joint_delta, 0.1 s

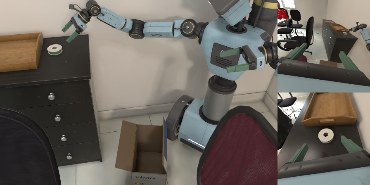R joints 34 71 16 69 -131 75 -1, 436 -784 892, 68 -42 -60, -52 -85 2, 110. L joints 72 40 -25 130 -102 71 19, 396 83 1042, 55 -80 -24, -83 -54 -12, 110. Torso joints 16. Camera 1259 288 1614, -61 -43 -66, -58 82 0

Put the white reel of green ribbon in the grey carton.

R570498436441490472494500
